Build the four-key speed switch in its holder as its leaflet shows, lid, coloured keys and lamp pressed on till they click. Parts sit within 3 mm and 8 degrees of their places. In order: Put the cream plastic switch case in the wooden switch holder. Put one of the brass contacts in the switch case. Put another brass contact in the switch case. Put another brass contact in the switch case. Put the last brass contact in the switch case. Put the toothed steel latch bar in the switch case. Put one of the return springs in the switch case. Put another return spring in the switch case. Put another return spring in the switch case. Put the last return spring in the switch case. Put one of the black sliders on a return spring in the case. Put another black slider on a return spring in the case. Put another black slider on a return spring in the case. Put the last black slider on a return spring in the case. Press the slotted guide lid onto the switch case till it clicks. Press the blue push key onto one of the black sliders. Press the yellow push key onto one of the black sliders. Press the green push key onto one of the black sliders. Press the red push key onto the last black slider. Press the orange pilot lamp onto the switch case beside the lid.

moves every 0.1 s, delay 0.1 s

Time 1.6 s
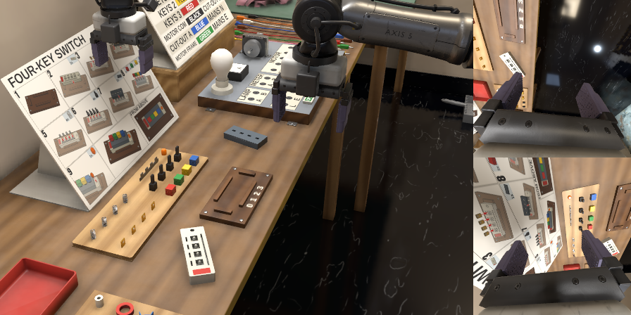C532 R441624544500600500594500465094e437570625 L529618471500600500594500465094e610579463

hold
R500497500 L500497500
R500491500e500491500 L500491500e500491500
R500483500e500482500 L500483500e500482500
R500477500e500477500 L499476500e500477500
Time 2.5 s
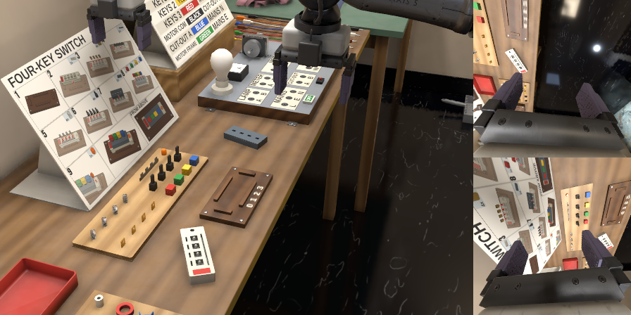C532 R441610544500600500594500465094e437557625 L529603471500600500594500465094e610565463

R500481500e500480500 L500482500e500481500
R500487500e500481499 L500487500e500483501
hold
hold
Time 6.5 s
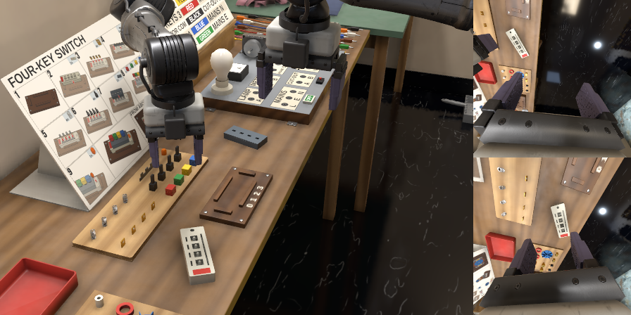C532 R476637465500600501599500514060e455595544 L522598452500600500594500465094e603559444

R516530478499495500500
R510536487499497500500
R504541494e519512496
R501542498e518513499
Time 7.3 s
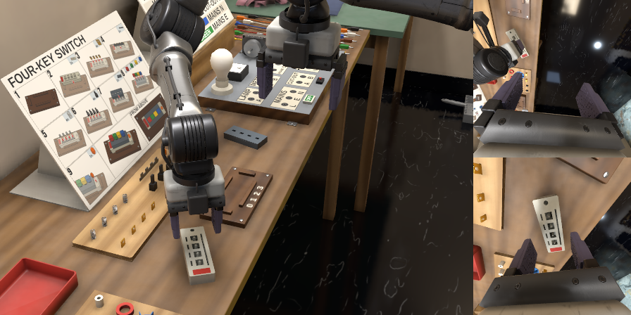C532 R481665458500600501598500520060e467602537 L522598452500600500594500465094e603559444

R499511500
R500505500
R500502500
hold
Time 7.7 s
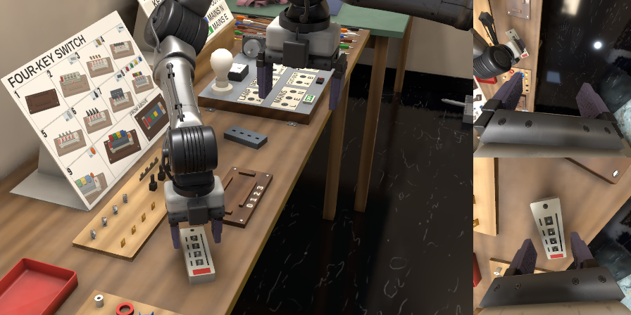C532 R481669458500600500598500520060e469602536 L522598452500600500594500465094e603559444

hold
R500502500
R500505500
R500508500
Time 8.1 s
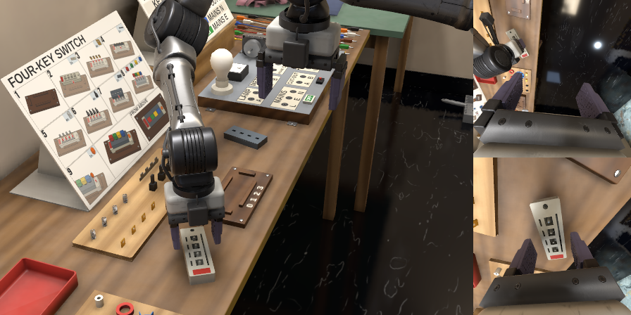C532 R481670458500600500598500520060e470603536 L522598452500600500594500465094e603559444

R500511499
R500511499
R500510499
R500509500
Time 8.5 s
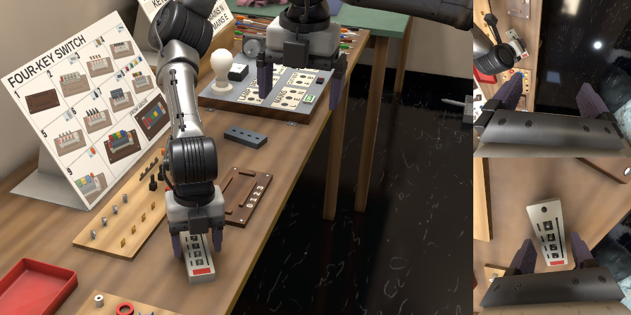C532 R481674458500600500598500520060e471603535 L522598452500600500594500465094e603559444

R500508501
R501506500
R500504500
hold
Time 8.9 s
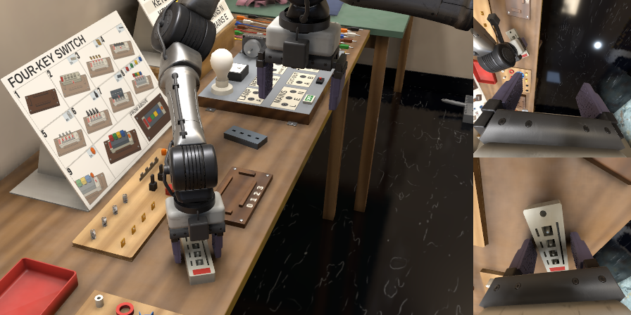C532 R481678458500600500598500520060e473604534 L522598452500600500594500465094e603559444

hold
R500500500500500500460
R500500500500500500460
R500500500500500500460
hold
R500500500500500500460
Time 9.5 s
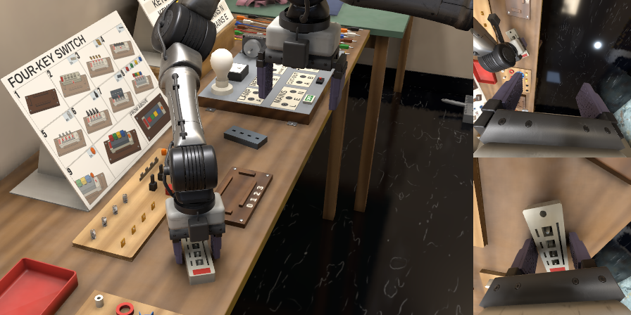C532 R481678458500600500598500520047e473604534 L522598452500600500594500465094e603559444

R500500500500500500460
R500500500500500500490
R500500500500500500490
R500500500500500500490
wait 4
R500497500
R500493500
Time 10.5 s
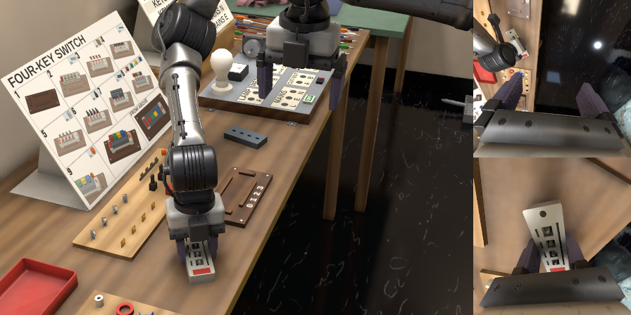C532 R481678458500600500598500520044e473604534 L522598452500600500594500465094e603559444

R500487501500501500500
R501482502
R503481508500503500500
R506484516500505500500
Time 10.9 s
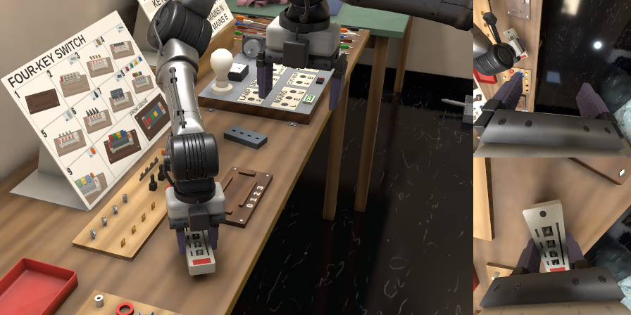C532 R481670459500600500598500517044e470603538 L522598452500600500594500465094e603559444

R510490527500508500500
R512494534500511500500
R514497540500514500500
R516499542500515499500
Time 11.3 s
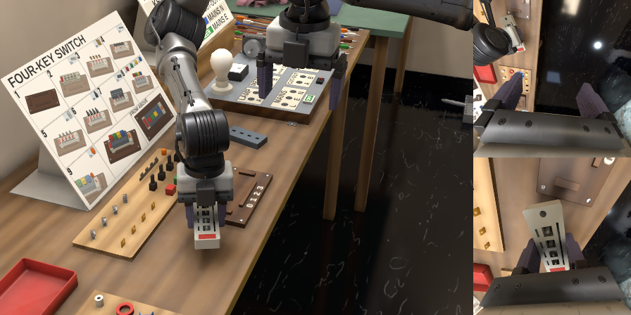C532 R486667471500600500600500505044e468606547 L522598452500600500594500465094e603559444

R516501544501514500500
R516501543501514500500
R516501542500514500500
R515502539500513500500
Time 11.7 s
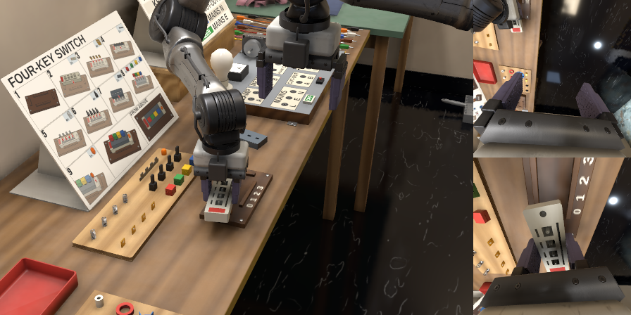C532 R493667491500600500598500480044e468610569 L522598452500600500594500465094e603559444

R512504533500511500500
R509505526500509500500
R507506518500506500500
R505507512500504500500
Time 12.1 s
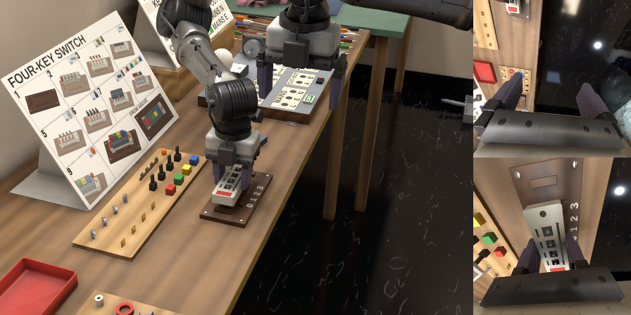C532 R497669502500600500595500468044e470611578 L522598452500600500594500465094e603559444

R502506506
R500504502
R500502500
hold
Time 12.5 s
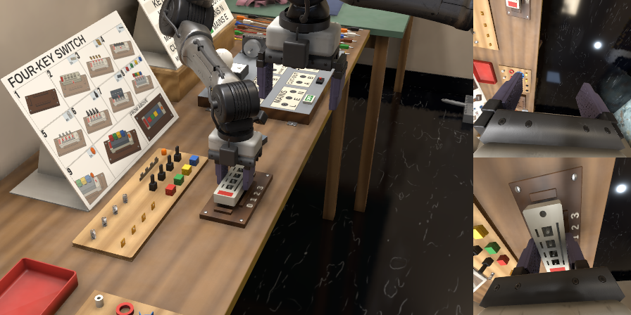C532 R498671505500600500594500465044e471611581 L522598452500600500594500465094e603559444

hold
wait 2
R500501500
R501502501500501500500
R501503501
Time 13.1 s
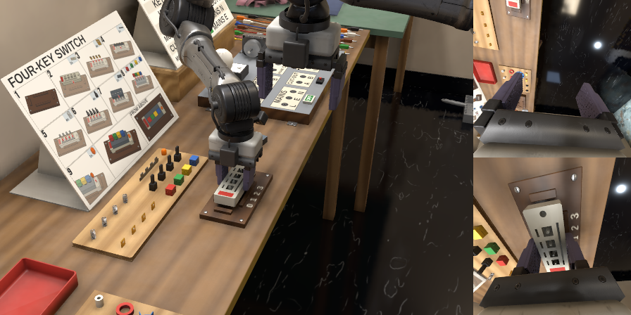C532 R498672505500600500594500465044e471611581 L522598452500600500594500465094e603559444

R500504500
R500504500
R500504500
R500505500
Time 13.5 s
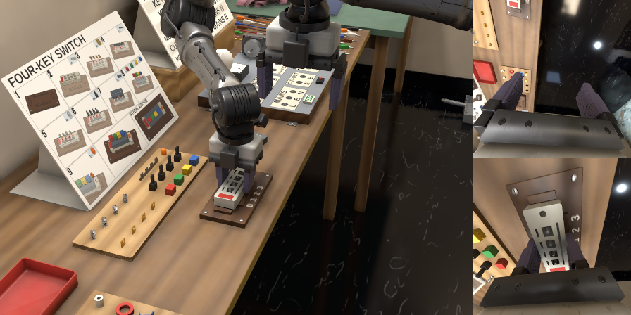C532 R499673505500600500594500465044e472611581 L522598452500600500594500465094e603559444

R500505500
hold
hold
R500501500500500500510
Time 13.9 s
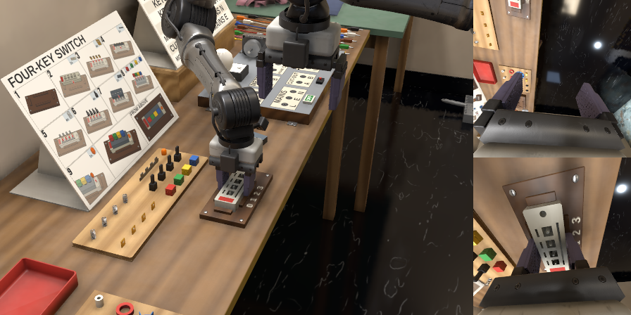C532 R499675505500600500594500465044e472612581 L522598452500600500594500465094e603559444

hold
hold
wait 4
R500500500
R500499500
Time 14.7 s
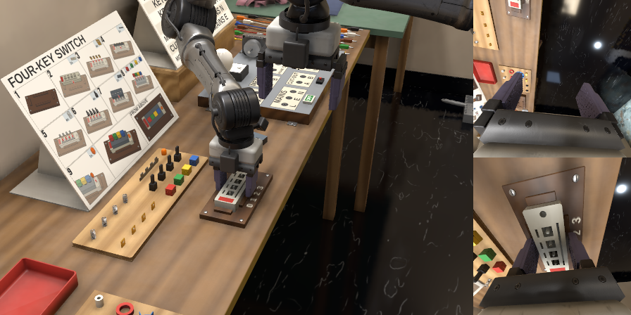C532 R499675505500600500594500465054e472612581 L522598452500600500594500465094e603559444

R500495500
R499491499e494497499
R495486496
R489484491500500500460
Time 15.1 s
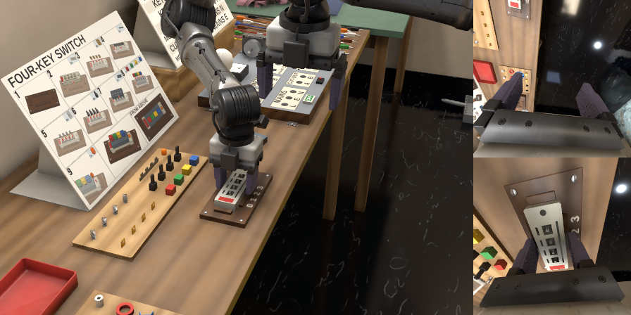C532 R498672505500600500594500465054e470611580 L522598452500600500594500465094e603559444

R480487482500500500460
R471493475500500500460
R465497470
R463499469500500500463
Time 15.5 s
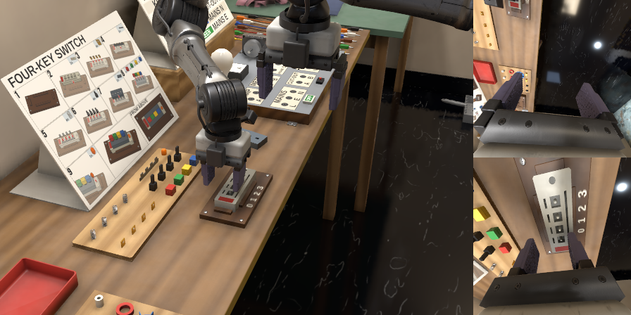C532 R491668498500600500594500465047e467609576 L522598452500600500594500465094e603559444

R463499469
R464499469
R464499469
R464499469
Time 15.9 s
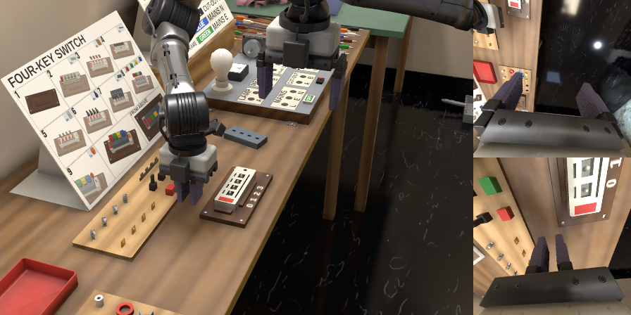C532 R473668483500600500594500465009e463606561 L522598452500600500594500465094e603559444

R464499469
R464499469
R466500471
R468501474
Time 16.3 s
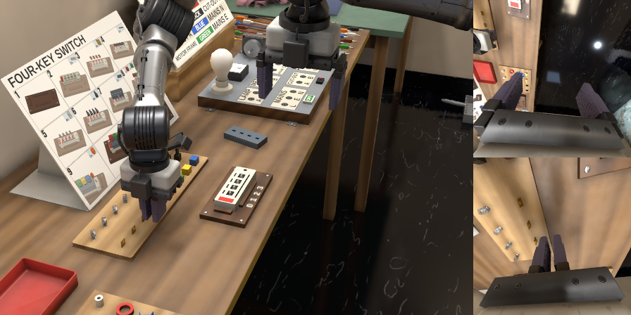C532 R457667470500600500594500465010e461602548 L522598452500600500594500465094e603559444

R474502478
R480503482
R488503489
R494503495
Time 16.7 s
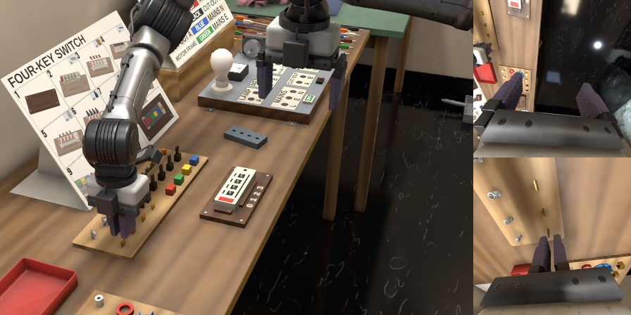C532 R448668462500600500594500465010e462599539 L522598452500600500594500465094e603559444

hold
hold
hold
R500503500
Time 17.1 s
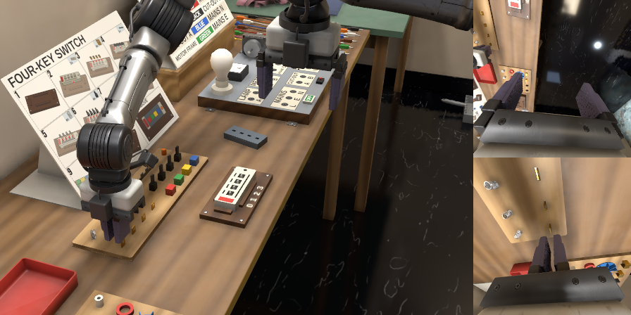C532 R446669460500600500594500465010e462598537 L522598452500600500594500465094e603559444

R500506501
R500509500
R500511500
R500511500
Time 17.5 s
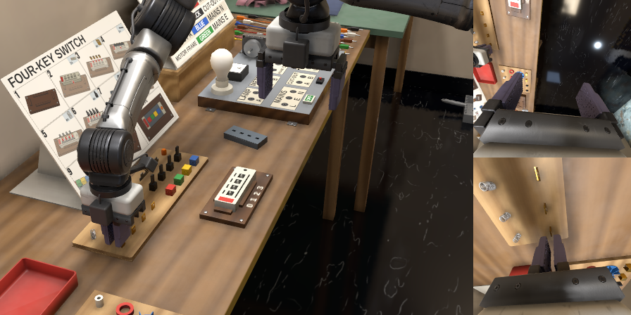C532 R446672461500600500594500465010e463598536 L522598452500600500594500465094e603559444

R500509501
R500507500
R500504500
hold
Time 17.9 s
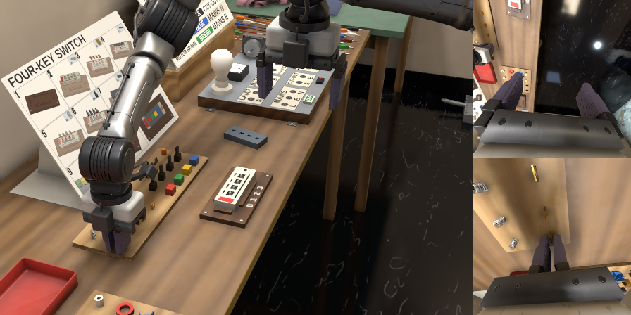C532 R446676461500600500594500465010e465599534 L522598452500600500594500465094e603559444

hold
R500501501500500500491
hold
R500500500
hold
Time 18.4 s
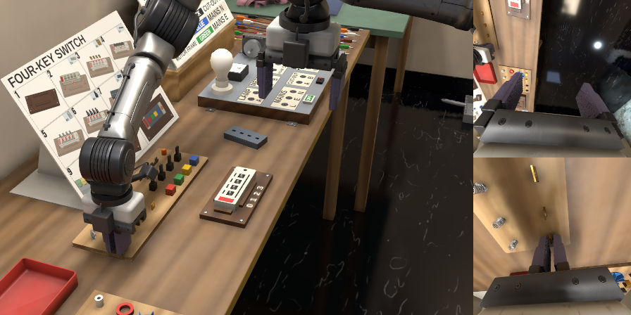C532 R446676461500600500594500465010e465599534 L522598452500600500594500465094e603559444

hold
hold
hold
hold
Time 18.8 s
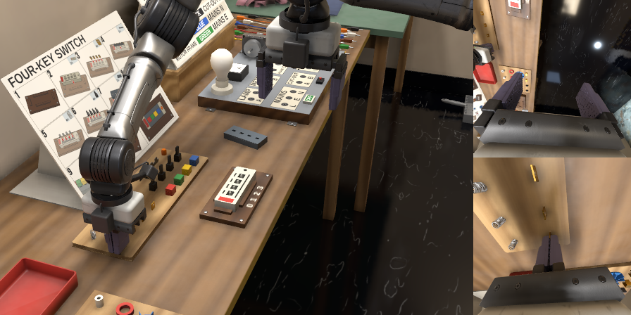C532 R446676461500600500594500465001e465599534 L522598452500600500594500465094e603559444

R500497500
R500493500
R500487500
R501482501
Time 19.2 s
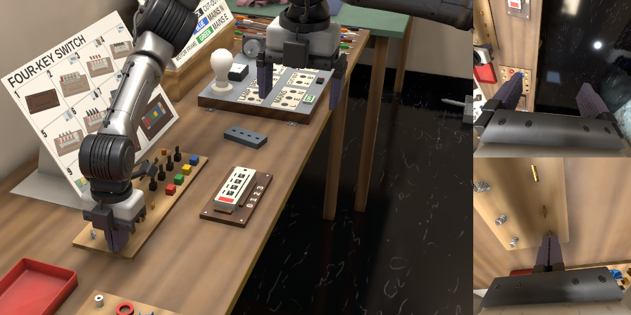C532 R446674461500600500594500465001e464599535 L522598452500600500594500465094e603559444

R504480505
R510481510
R517487518
R524492523
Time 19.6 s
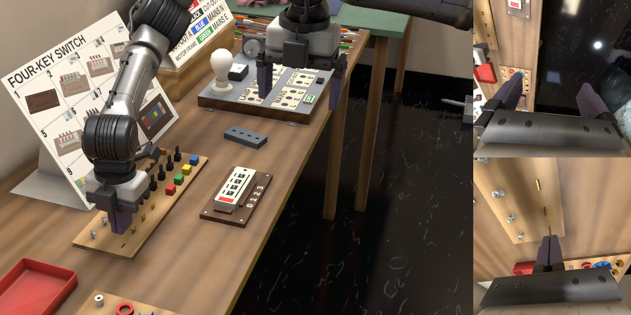C532 R449665464500600500594500465001e461599541 L522598452500600500594500465094e603559444

R530497529e496507533
R534499533
R534501535
R534501534
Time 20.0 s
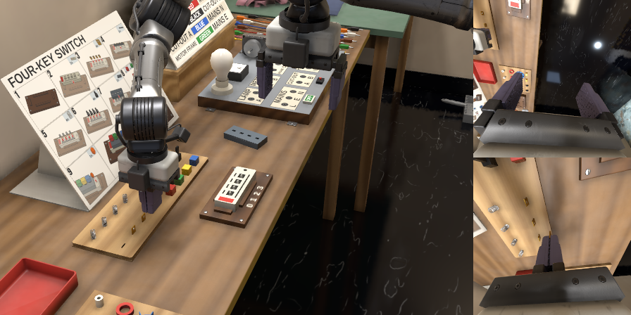C532 R462664476500600500594500465001e460602555 L522598452500600500594500465094e603559444

R534500533
R534500533
R534501534
R535501534
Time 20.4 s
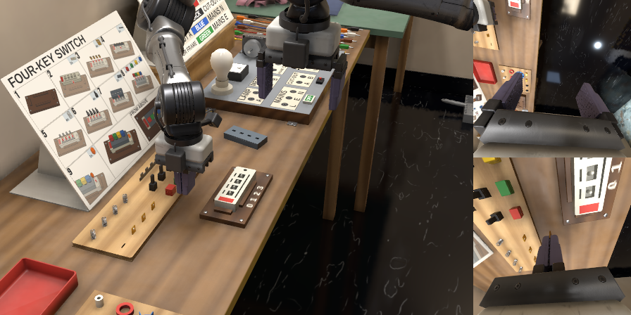C532 R478664493500600500594500465001e462606572 L522598452500600500594500465094e603559444

R534501533
R532501531
R527503527
R522504522
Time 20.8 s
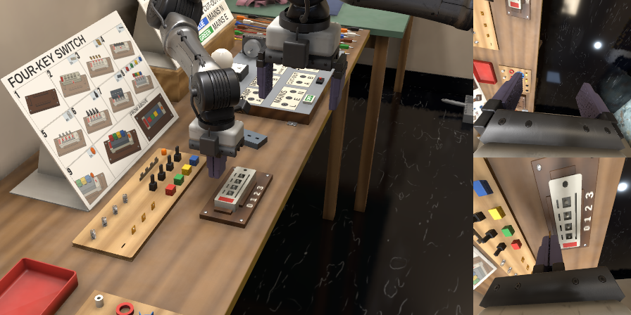C532 R491664504500600500594500465001e465607580 L522598452500600500594500465094e603559444

R516506515
R510506510
R505505505
R502504502
